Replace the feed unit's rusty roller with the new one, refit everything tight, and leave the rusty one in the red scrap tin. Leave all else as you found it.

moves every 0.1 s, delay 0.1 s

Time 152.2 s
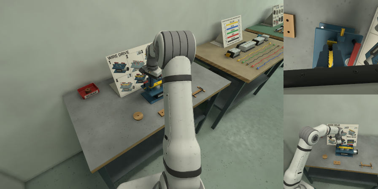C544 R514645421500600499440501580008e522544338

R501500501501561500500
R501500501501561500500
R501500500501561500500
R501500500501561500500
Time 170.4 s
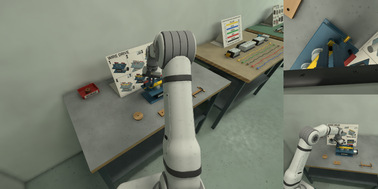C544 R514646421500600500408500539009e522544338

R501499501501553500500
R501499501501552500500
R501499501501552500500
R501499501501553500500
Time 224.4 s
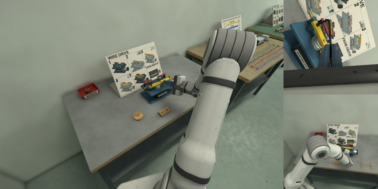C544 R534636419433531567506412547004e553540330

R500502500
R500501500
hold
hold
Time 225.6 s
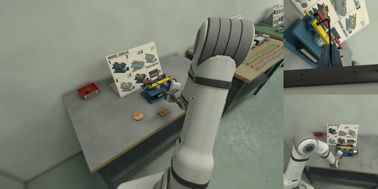C544 R531636410474532591527412539004e539531319

R486500486500522501500
R485500487501521501500
R485500489501520501500
R485500490500518501500
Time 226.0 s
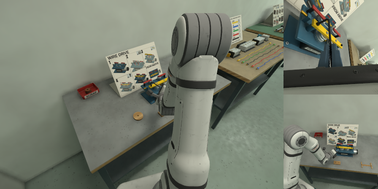C544 R526636405506532595538412527004e525529317

R485500492500516502500
R486500493500514501500
R490500495501508501500
hold
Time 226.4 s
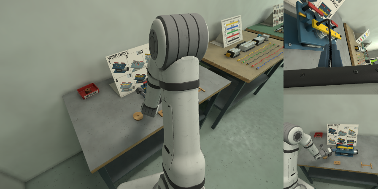C544 R522636402526532591543412518004e516530316

hold
R492500498500504501500
R488499497500510501500
R485499497500515501500
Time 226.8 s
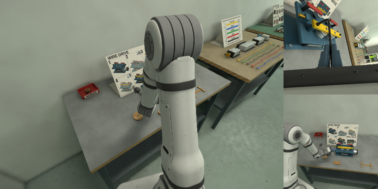C544 R521636402533532589545412515004e513530317

R483500498501516501500
R482500499501517501500
R481500500501516501500
R482500501501514501500
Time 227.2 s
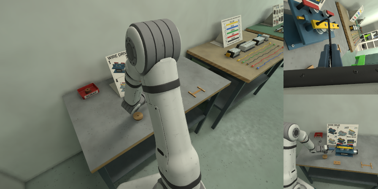C544 R515636401556532576547412502004e503533319

R484500502501512501500
R488500502501506501500
hold
hold
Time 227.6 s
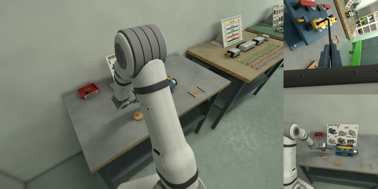C544 R513636401565532569547412496004e499536321

hold
R499500501501497500500
R503500500500494500500
R505500500500493500500
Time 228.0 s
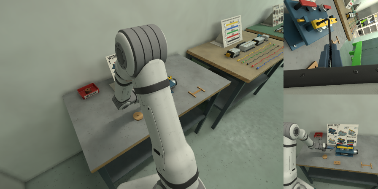C544 R514636401562532571547412498004e501535320

R505499500500494500500
hold
R501498500
R501497500
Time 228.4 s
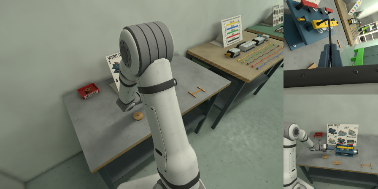C544 R515636401558532575548412501004e502534319

R501495500
R501494499
R500494499
hold
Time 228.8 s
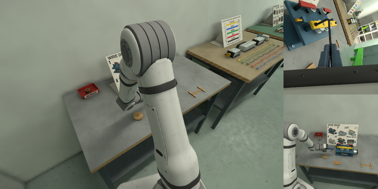C544 R515633401558532575547412501004e503533317

hold
hold
hold
R500498501501498500500
R501497502502496499500
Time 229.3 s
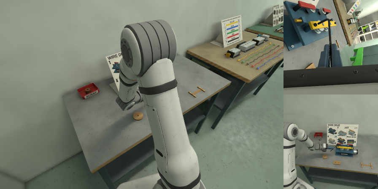C544 R515633401558532575547412501004e503532317

R503496503503492499500
R505495506504489499500
R509494509505487499500
R513494512505486500500
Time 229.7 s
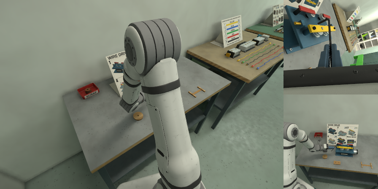C544 R517631404546526585546411503004e507531317

R519494516505485501500
R524494519506485502500
R530495522506485503500
R534495525506485504500
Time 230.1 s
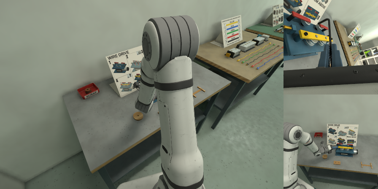C544 R525629410529521593547412505004e519531320

R539496528505484505500
R541496530505484505500
R542497530504483503500
R542498529503482502500
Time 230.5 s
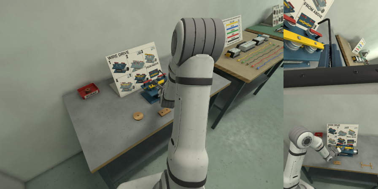C544 R542628423505515599552415510004e537534326

R540499527502480500500
R536501525501479498500
R530502522499479495500
R526503518498479493500
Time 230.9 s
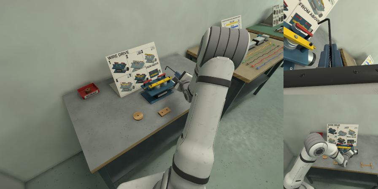C544 R558628434477513596547415523004e555542331

R520504513496480491500
R515506509495481490500
R509505506495484490500
R506506503495486491500
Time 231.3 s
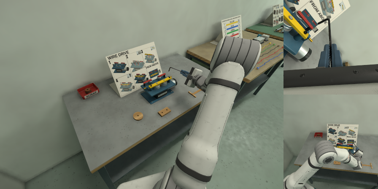C544 R566630440453523585526412539004e564548334

R502505501495489493500
R501504499495493495500
R500502499497497497500
R500500500499499499500
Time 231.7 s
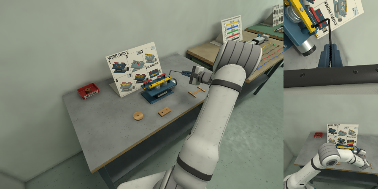C544 R567632440444533576512413547004e565550335

hold
hold
R500503498
R501506498
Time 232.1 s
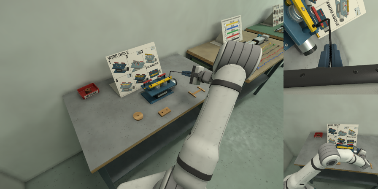C544 R567632440444534576512413548004e566550335

R501507499
R501505500
R500504500
R499502501
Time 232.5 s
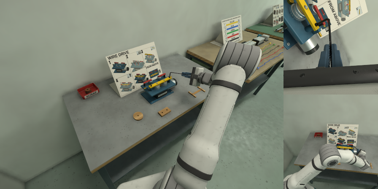C544 R568635440444534576512413548004e566551336

R498501500
R499500499
R500501498
R501501498
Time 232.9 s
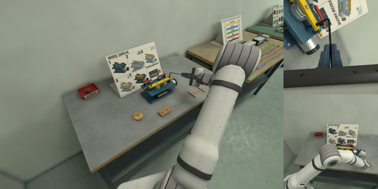C544 R567635440444534576512413548004e566551336

R502500499
R502500501
hold
R500501502
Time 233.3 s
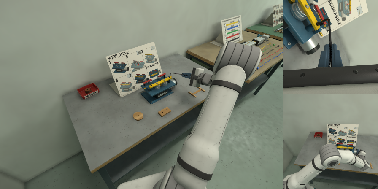C544 R568635440444533576512413548004e567552336

R499501502500500499500
R498500501
R499501500
R499502499
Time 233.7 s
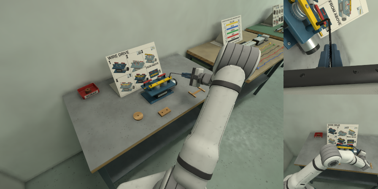C544 R568635440444534575512413548004e566552336

R500503499
R500503500
hold
hold
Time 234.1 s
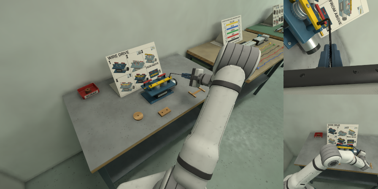C544 R568636440444533576512413547004e567552336

R498500496500506500500
R496500491500513500500
R494499488500517499500
R493499487499519500500
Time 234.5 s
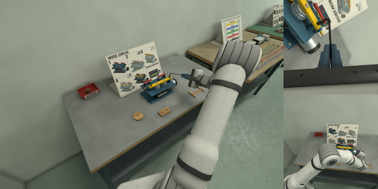C544 R567636437454533582518413545004e562546333

R491499487499520501500
R489499486500521500500
R487499486500522500500
R486499487500522501500
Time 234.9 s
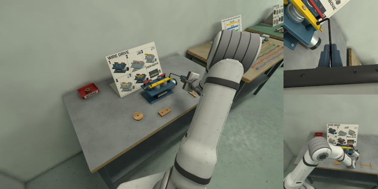C544 R564636432483534593531413538004e551538327

R484500488500522502500
R483500489501521501500
R483500491500520501500
R484500493500519501500
